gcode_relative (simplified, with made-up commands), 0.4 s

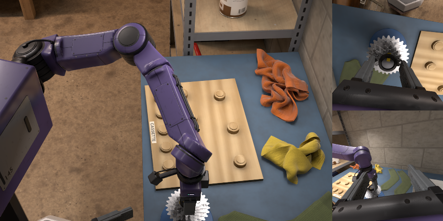R 505 -168 355, 73 68 -7, 69 -72 9, 94. L 561 54 141, 0 0 -100, -30 96 0, 60. Base. Camera 673 -536 1210, -18 62 -76, 96 28 0

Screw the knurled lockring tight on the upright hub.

T2 G91 G1 X-21.5 Y8.1 Z65.0
